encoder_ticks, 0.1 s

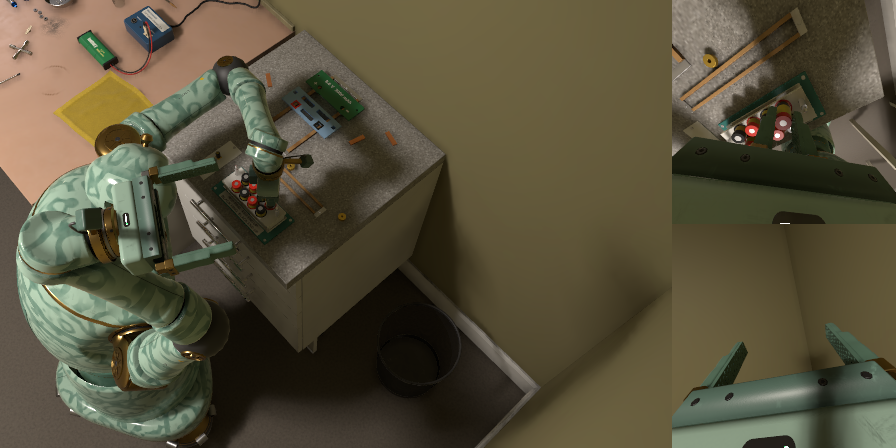R joints 169 11 -18 71 101 -165 -88, 349 -234 745, 99 3 10, 3 -100 -2, 110. L joints 109 37 -70 123 -132 136 21, 456 134 83, 0 0 -100, -25 -97 0, 22. Torso joints 126. Base. Camera 378 -656 1508, 13 43 -89, 98 -22 4
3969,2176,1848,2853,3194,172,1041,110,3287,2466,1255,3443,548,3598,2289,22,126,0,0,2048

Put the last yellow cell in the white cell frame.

3969,2176,1848,2853,3194,172,1041,110,3282,2465,1253,3445,544,3594,2293,16,126,0,0,2048
